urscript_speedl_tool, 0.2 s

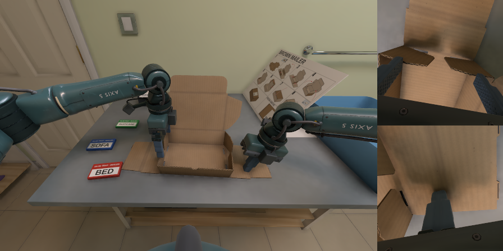R 193 402 297, -23 97 1, 97 23 -6, 0. L -81 338 358, 0 100 0, 7 0 100, 108. Base. Head 0 38. Camera 417, 0 61 79, 100 0 0

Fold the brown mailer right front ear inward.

speedl(in_tool([0.000, 0.000, 0.000, 0.00, 0.00, 0.00]), a=5) # right
rq_move(255) # right
speedl(in_tool([0.024, -0.005, 0.015, 0.00, 0.00, 0.00]), a=5) # left
rq_move(4) # left
set_base([0.000, 0.000, 0.00])
set_head([0.00, 0.00])
